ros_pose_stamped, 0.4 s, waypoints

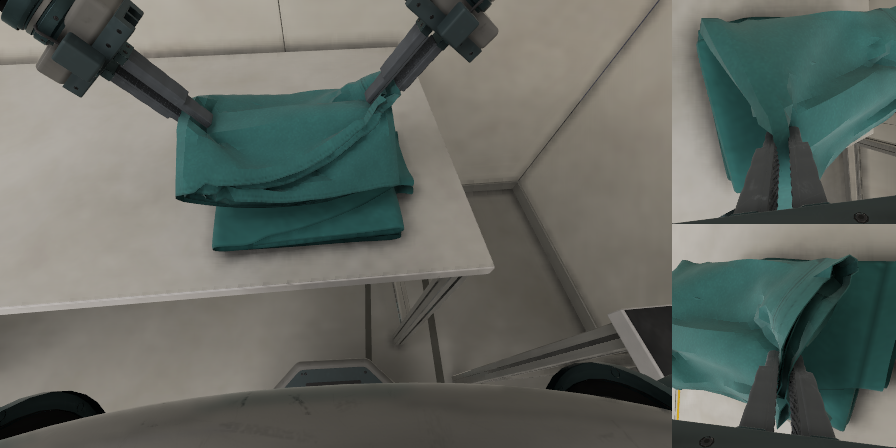R 551 -91 199, -2 57 -82, 3 -82 -57, 12. L 507 184 198, 2 -57 -82, 3 -82 57, 11. Base. Head -3 57. Camera 125 -3 493, 54 -3 -84, -5 -100 0
right_pose: {position: {x: 0.5511, y: -0.0912, z: 0.1985}, orientation: {x: -0.954, y: -0.020, z: 0.007, w: 0.298}}
right_gripper: {position: 0.0119}
left_pose: {position: {x: 0.5069, y: 0.1840, z: 0.1983}, orientation: {x: 0.954, y: 0.020, z: 0.005, w: 0.300}}
left_gripper: {position: 0.0107}
base: {forward: 0.0000, left: 0.0000, turn_left: 0.000}
head: {pan: -0.049, tilt: 0.999}

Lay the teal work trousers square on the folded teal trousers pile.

right_pose: {position: {x: 0.5511, y: -0.0912, z: 0.1845}, orientation: {x: -0.955, y: -0.011, z: 0.004, w: 0.296}}
right_gripper: {position: 0.0061}
left_pose: {position: {x: 0.5049, y: 0.1841, z: 0.1863}, orientation: {x: 0.954, y: 0.021, z: 0.005, w: 0.298}}
left_gripper: {position: 0.0054}
base: {forward: 0.0000, left: -0.0001, turn_left: 0.000}
head: {pan: -0.052, tilt: 0.999}
